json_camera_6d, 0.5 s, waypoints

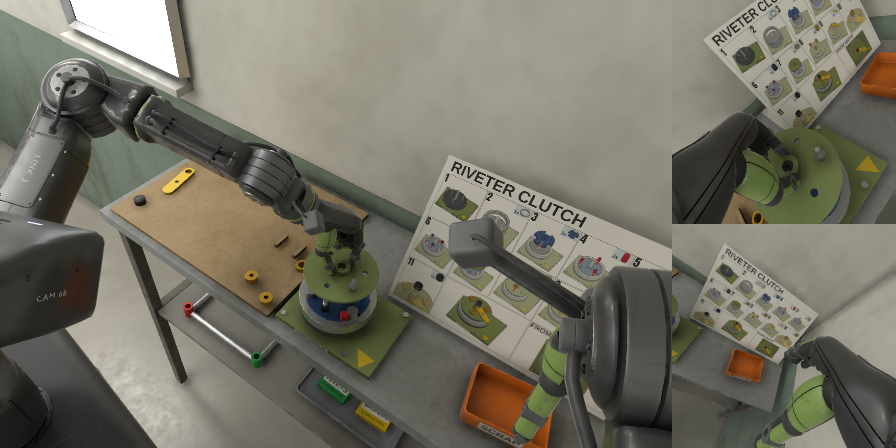R 189 132 388, -7 71 70, 67 -49 56, 96, tips 15 -12 123, 21 106 124, 4 106 125, -13 107 122, -28 104 102. L 10 69 774, 5 82 57, -86 32 -39, 11, tips 17 -28 124, 15 -64 125, 7 -45 63, -10 -43 56, -22 -42 51. Base. Camera 736, 7 -71 -70
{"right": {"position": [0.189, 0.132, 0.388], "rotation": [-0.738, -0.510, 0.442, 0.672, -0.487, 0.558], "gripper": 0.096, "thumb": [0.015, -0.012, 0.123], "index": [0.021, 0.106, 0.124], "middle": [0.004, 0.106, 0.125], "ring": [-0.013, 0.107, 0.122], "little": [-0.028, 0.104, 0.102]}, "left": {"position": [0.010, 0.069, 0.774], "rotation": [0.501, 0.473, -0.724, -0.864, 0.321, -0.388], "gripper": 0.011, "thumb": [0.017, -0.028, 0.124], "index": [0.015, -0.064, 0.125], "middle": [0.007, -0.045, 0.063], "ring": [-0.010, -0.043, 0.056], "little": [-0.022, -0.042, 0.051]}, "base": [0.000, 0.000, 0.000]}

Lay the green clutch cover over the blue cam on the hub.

{"right": {"position": [0.189, 0.132, 0.389], "rotation": [-0.738, -0.510, 0.442, 0.672, -0.487, 0.558], "gripper": 0.096, "thumb": [0.015, -0.012, 0.123], "index": [0.021, 0.106, 0.124], "middle": [0.004, 0.106, 0.125], "ring": [-0.013, 0.107, 0.122], "little": [-0.028, 0.104, 0.102]}, "left": {"position": [0.009, 0.077, 0.782], "rotation": [0.502, 0.472, -0.725, -0.864, 0.321, -0.389], "gripper": 0.000, "thumb": [0.019, -0.059, 0.111], "index": [0.020, -0.033, 0.111], "middle": [0.007, -0.045, 0.063], "ring": [-0.011, -0.042, 0.056], "little": [-0.022, -0.042, 0.051]}, "base": [0.000, 0.000, 0.000]}
